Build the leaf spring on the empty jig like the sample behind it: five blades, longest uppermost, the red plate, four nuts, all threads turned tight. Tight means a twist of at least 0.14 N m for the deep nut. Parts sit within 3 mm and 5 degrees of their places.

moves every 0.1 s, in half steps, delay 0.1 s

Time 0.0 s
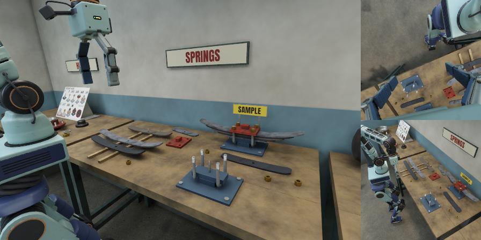C516 R444505376500600500427500568138e356427377

hold
B500499500
B501496501
B502492503
B503487504
B504483505
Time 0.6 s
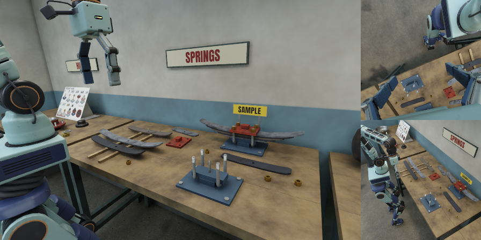C516 R445505375500600500427500568138e358427376

B505479507
B505476508
B506473509
B507470509
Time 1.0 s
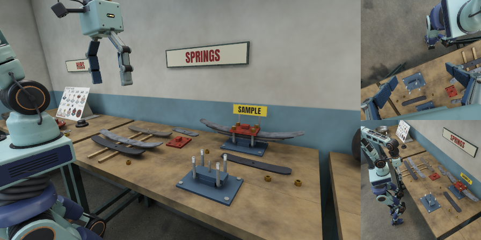C516 R453505372500600500425500566138e366427371

B507468510
B507466511
B508465512
B509463512
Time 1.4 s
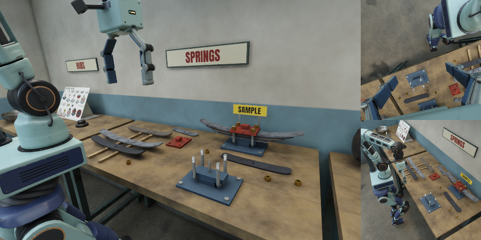C516 R467505368500600500423500564138e379427364

B509463512
B509462512
B508463511
B508463512
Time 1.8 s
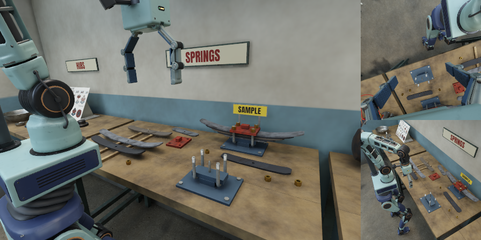C516 R482505363500600500421500561138e395427357

B508465511
B508467511
B507469510
B506472509
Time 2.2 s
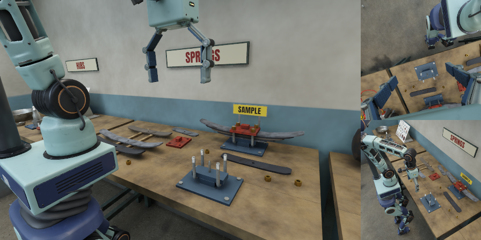C516 R497505360500600500419500558138e410427350

B506475508
B505477507
B504480506
B503485505
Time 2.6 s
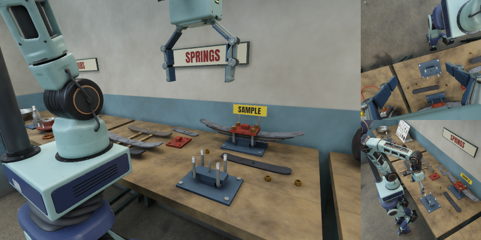C516 R507505358500600500417500556138e422427345

B503489504
B502493502
hold
hold
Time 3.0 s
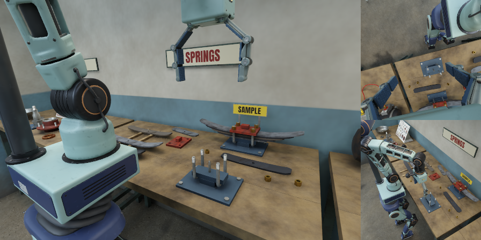C516 R514505357500600500417500555138e427427343

hold
hold
hold
R506494509500498500460
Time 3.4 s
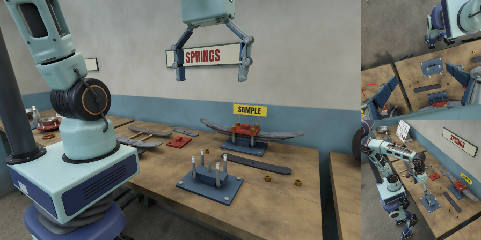C516 R514505356500600500417500555138e427427343

R512490522500496500460
R527496545500490500460
R537506565500486500460
R543514583500484500460
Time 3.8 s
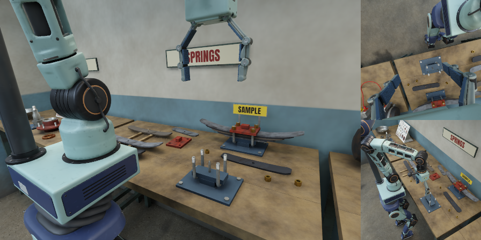C516 R517504361500600500414500552119e430426347

R542518592500482500470
R537518596500482500500
R534520598500482500500
R528524599501482498500
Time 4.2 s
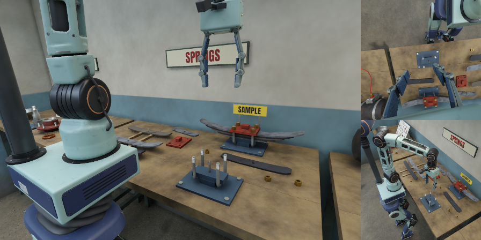C516 R526507381499600500408500540075e441424367

R523524601501484498500
R518522600503484499500
R514524600503484499500
R510526602501484498500e515520568
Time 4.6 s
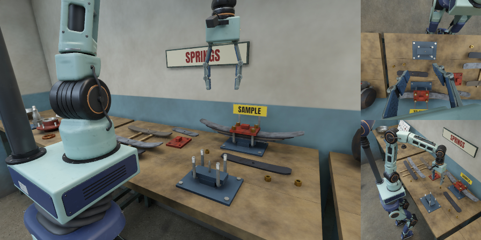C516 R531512403499600499404500528075e447426387

R506524602501484498500
R503526603503484499500
R500528603502484501500
R497528601500484500500
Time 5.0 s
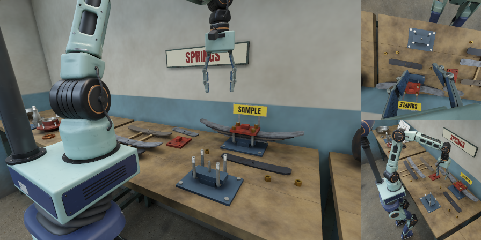C516 R533518426500600500401500515075e451431401

R492528601501484498500
R489528599503482499500
R488530600503482499500
R486532599501482498500e505534553
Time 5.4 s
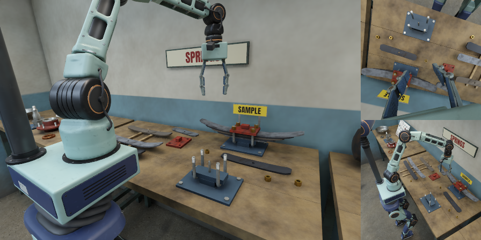C516 R531524449500600499400500502075e453437413

R480534601502482501500e504538554
R477536599502482501500
R479536595503482499500
R475538595501480498500
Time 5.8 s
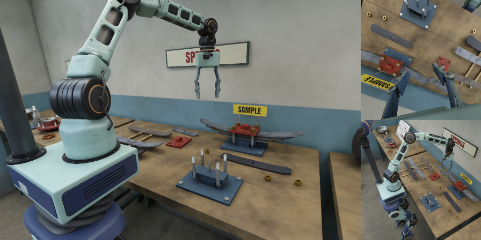C516 R527532471499600499401499489075e455446425

R472540595501480498500
R471542593503480499500
R468544591502478501500
R467548588502476501500
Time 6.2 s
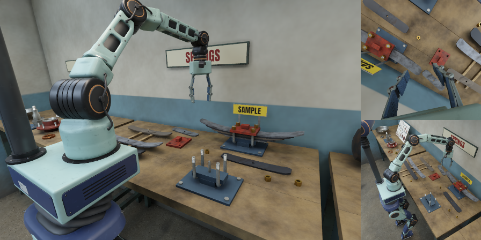C516 R521540492500600499404500474075e457456435

R465552584503476499500
R463556580503476499500e498562541
R462558577503476499500
R461564572503476499500
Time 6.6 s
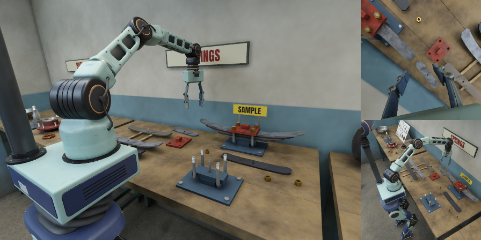C516 R513552511500600499410499456075e458469444

R462568566500476500500
R461578560500476500500
R463584552503476499500
R470580538503480499500
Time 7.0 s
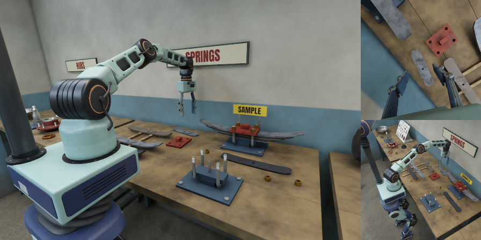C516 R504567526500600499420499440075e460487452

R477576526502486501500
R488558516502492501500
R496536507502496501500
R499514502
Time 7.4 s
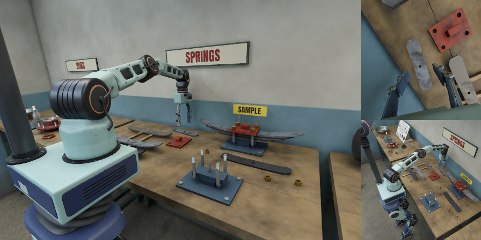C516 R499584532500600499427499431075e460500455

hold
hold
hold
hold
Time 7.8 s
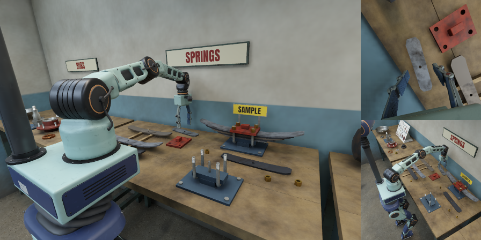C516 R499585532500600500428500431075e460501455

R501508503500498500488
R502520504
R502534504500498500500
R501542503
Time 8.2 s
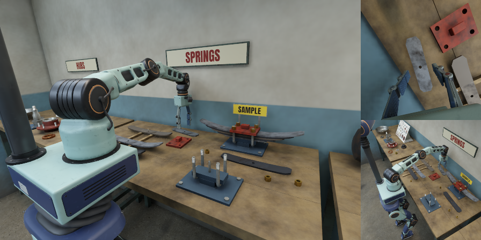C516 R499587532500600500428500430069e461503455

R502538501
R503526499
R502512501
hold
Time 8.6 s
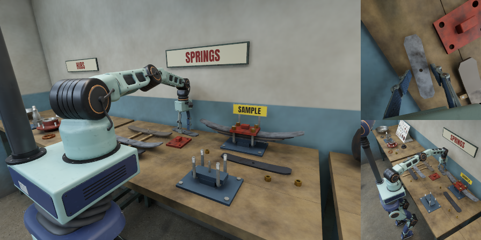C516 R499595533500600500429500430063e462509455

hold
hold
R500500500500500500460
R500500500500500500460
R500500500500500500460
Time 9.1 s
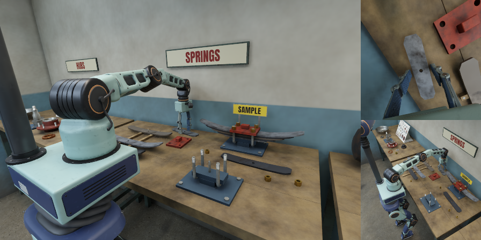C516 R499595533500600500429500430061e462510455

R500500500500500500460
R500500500500500500490
R500500500501500498490
R500492500501500498490
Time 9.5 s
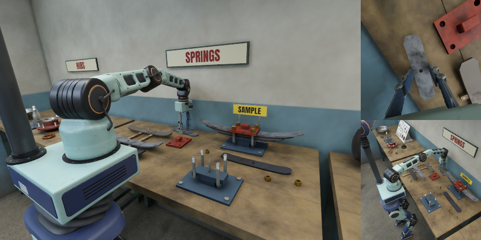C516 R499595533500600500429500430050e462510455

R500480500500500500500
R502454501
R502422501
R499400502
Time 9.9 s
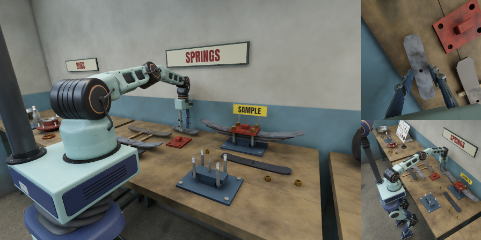C516 R500589533500600500429500430050e462506455

R498392499
R500394488
R504406467e473410486
R507422443500498500500
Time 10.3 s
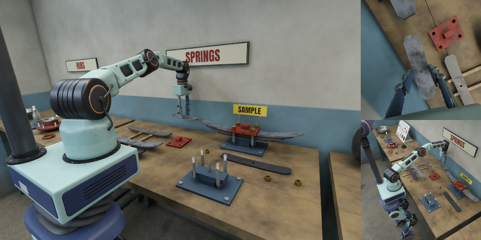C516 R500568531500600500429500430050e461494453

R512438418500496500500
R514454401498494499500
R515466395498496499500
R514476393497496501500
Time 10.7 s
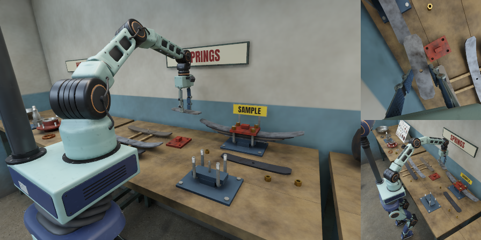C516 R502556513500600501431501428050e452468445

R515480392497496501500
R516486390497496501500e487438448
R514490393497496501500
R514494393498494499500
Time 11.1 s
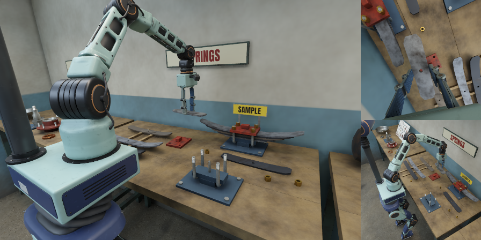C516 R506553489500600501433500425050e449451432

R516494390
R516496390499496502500
R516498393499496502500
R515502392497496501500
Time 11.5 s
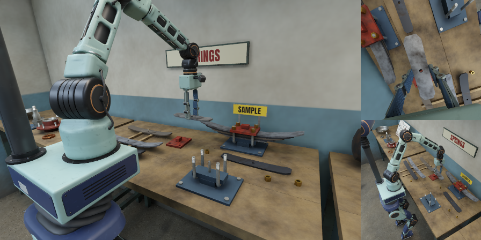C516 R509553465500600501436501423050e449440419

R515502392497496501500e501476456
R515504392500494500500
R515506395500496500500
R515506392497496501500
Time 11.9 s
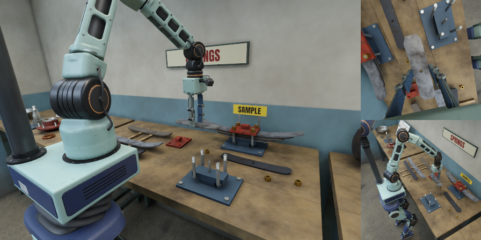C516 R513555441500600501439501420050e450434408

R514508396497496501500
R515510392498496499500
R515512395500496500500
R515514399500496500500
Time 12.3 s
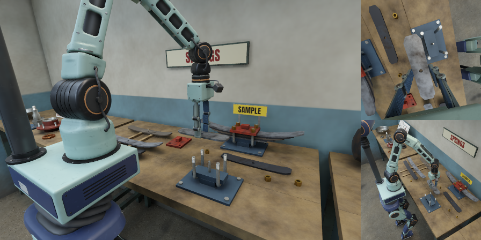C516 R516558417500600500442501419050e452430398

R513514410499496502500
R509512428497496501500
R506510452498498499500
R504506474
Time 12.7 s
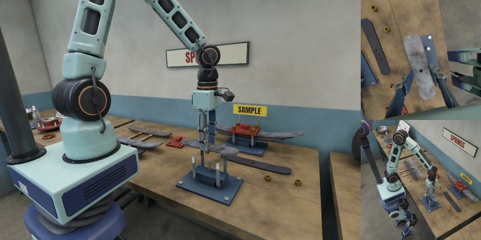C516 R519561399500600500445500417050e456429393

Re502502508
hold
hold
hold
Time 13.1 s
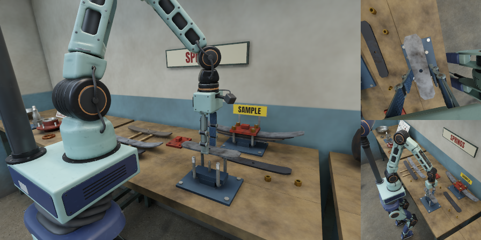C516 R519562397500600500445500417050e457430393

hold
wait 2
R501504498
R501512498
R501516498
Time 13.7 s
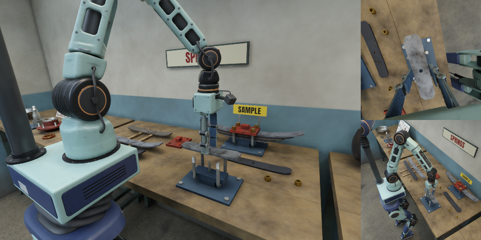C516 R519563397500600500445500417050e458430394

R501518498
R498522499
R500524500
R500532500
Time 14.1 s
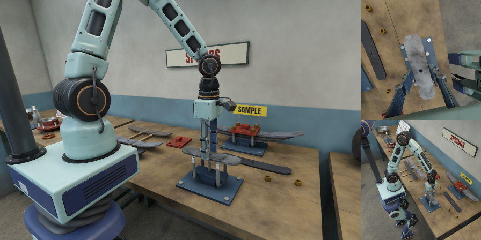C516 R519569397500600500445500417050e461432396

R498540499
R498544499
R498542499
R500534500
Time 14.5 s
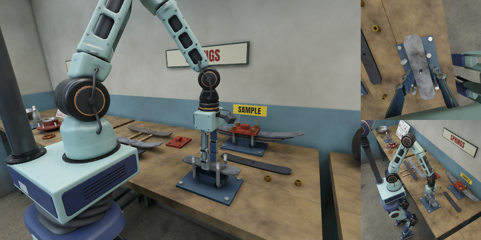C516 R519578397500600500445500417050e468436399

R500524500
R500512500
hold
R498496499
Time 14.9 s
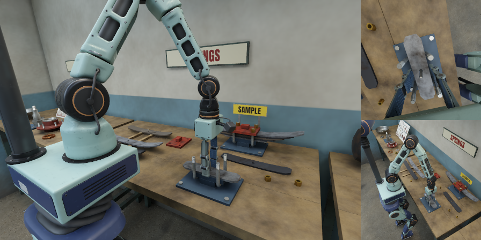C516 R519583397500600500445500417050e473439401

hold
hold
hold
R500500500500500500525
hold
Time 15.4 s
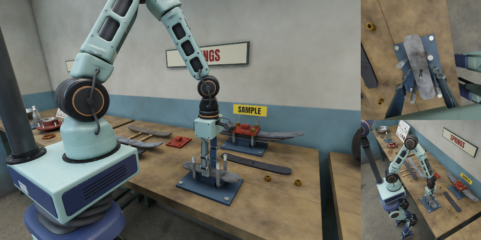C516 R519583397500600500445500417050e473439401

hold
hold
R500500500
hold
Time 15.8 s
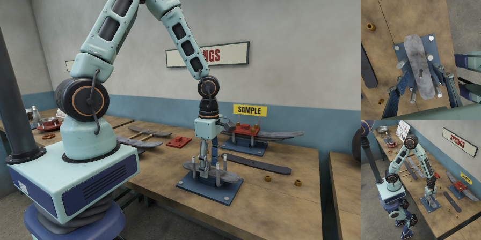C516 R519583397500600500445500417075e473439401

R500498500
hold
R500492500
R500482500
R500460500
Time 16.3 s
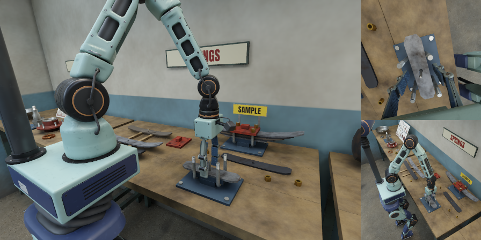C516 R519583397500600500445500417075e473438400

R500432500
R510418506
R526424516
R549444530
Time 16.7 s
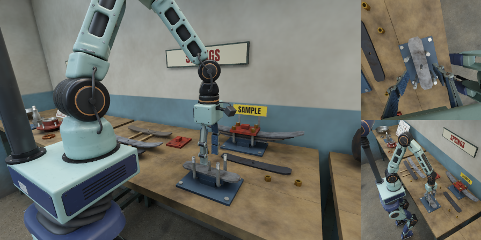C516 R520569397501600501445501417075e463432396

R573466545499502502500
R590492553e549538551
R592514556500502500500e560550555
R590530555e566558550
